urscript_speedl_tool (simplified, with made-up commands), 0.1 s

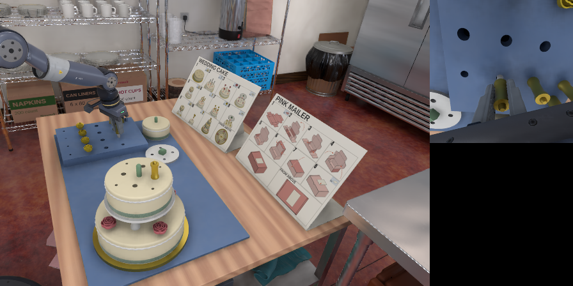R -325 658 1088, 10 98 14, -81 0 59, 20. Base. Camera 1502, 5 53 84, 100 -9 0

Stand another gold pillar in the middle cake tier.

speedl(in_tool([0.004, -0.047, -0.145, 0.00, 0.00, 0.00]), a=5)
rq_move(255)
set_base([0.000, 0.000, 0.00])
